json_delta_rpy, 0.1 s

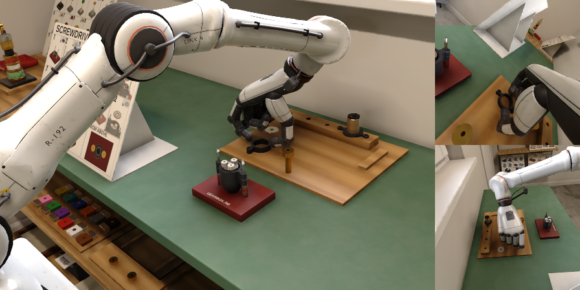R 704 23 18, -1 1 -100, -20 98 1, 28, tips 23 32 154, 23 101 157, 9 62 106, -14 57 93, -30 55 84. Base. Camera -20 -633 566, 58 65 -49, 71 -70 -8

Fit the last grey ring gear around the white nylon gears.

{"arm": {"position": {"x": 0.0, "y": 0.7, "z": -3.5}}}
